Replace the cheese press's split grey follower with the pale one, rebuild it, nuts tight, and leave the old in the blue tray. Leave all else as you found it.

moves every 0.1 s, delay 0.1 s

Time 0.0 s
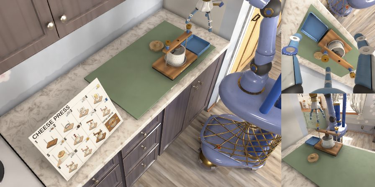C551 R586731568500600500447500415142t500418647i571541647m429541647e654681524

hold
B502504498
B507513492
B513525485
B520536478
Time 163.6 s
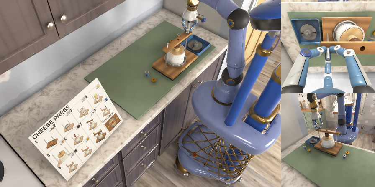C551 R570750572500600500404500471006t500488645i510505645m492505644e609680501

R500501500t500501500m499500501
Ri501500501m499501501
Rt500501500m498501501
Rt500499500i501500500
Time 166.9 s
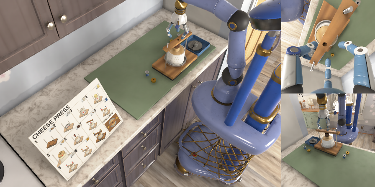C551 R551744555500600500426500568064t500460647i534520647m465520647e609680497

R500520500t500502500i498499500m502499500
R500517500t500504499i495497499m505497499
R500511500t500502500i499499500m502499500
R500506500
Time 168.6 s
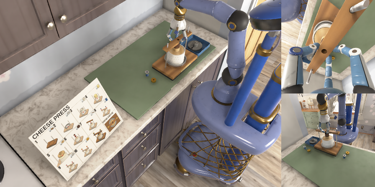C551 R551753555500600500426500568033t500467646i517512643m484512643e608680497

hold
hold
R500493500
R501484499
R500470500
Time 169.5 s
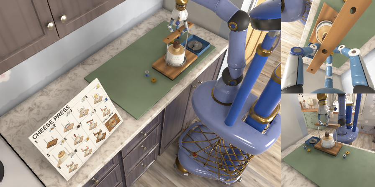C551 R551735555500600500427500568032t500468646i515513643m485513643e609680497

R472496499
R464514499
R458526498
R456533497
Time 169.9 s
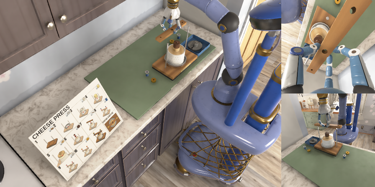C551 R538736555500600500426501568032t500468646i515513643m485513643e598682498

R457536497
R459537496
R459539495
R460540495
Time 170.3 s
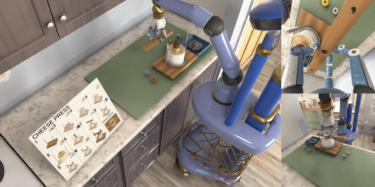C551 R520751553501600499426501568032t500468646i515513643m485513643e583689500

R462541495501501501500
R466543495
R469546495
R475550496
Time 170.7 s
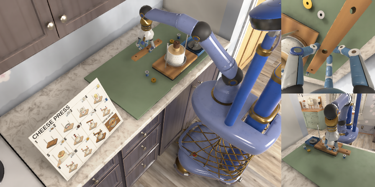C551 R504769551501600500427501568032t500468646i515513643m485513643e570698501

R482552497
R490550499
R496546500e487514499
R500533500
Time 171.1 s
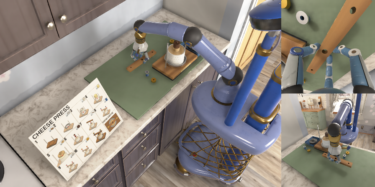C551 R497791550501600500427501568032t500468646i515513643m485513643e561706503

R500520499t500510497i498495498m502495498
R500509500t500503499i499498499m501498499
R500504500t500499500i501500500m499500500
Rt500499500i501501500m499501500
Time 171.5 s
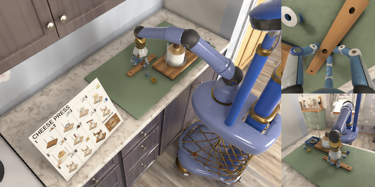C551 R497799550500600500427500568033t500468646i515514643m485514643e559709502

R501500500t500498500i502501500m498501500
Rt500498500i502501500m497501500
Rt500494500i508503501m491503501
Rt500489500i514505502m483505503
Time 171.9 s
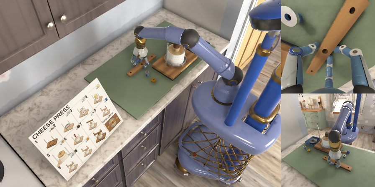C551 R497799550500600500427500568038t500466646i517516643m483516643e559709502

Rt500489500i514504503
Rt500494500i511503502m490503502
Rt500501500i506501501m495501501
R500495500t500505501
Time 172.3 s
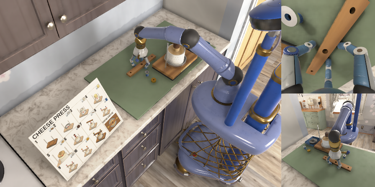C551 R498799550500600500427500568064t500455646i532520646m468520646e559709502

R500488500t500501500i501499500
R502476500500497500500t500504500i497497500m503498500
R504463501500493500500t500505500
R508453503500488500500i496498500m504498500
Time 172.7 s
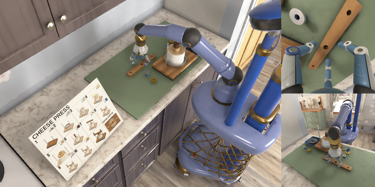C551 R498792550500600500425500566061t500459647i532518646m467519646e560707502

R514449505500483499500t500505500m503498500
R521450507500481499500i497498500m503498500
R527451509500480499500t500507498i491495498m508495498
R534456510500480500500t500503500i497499500m502498500
